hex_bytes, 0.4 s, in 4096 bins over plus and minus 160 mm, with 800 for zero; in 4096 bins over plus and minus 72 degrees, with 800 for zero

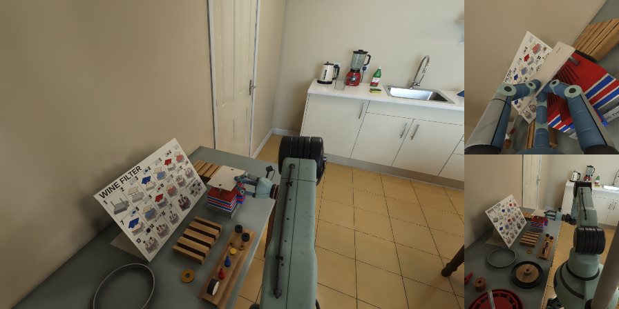R 21 577 709, -92 -1 40, 1 100 5, 0, tips 0 -10 145, 5 5 144, -6 4 145. Base. Head -66 32. Camera 1578, 0 53 85, 100 0 0

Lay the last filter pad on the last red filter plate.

7FA8728028077F17EDE53800800800800800800800800800800800800800800
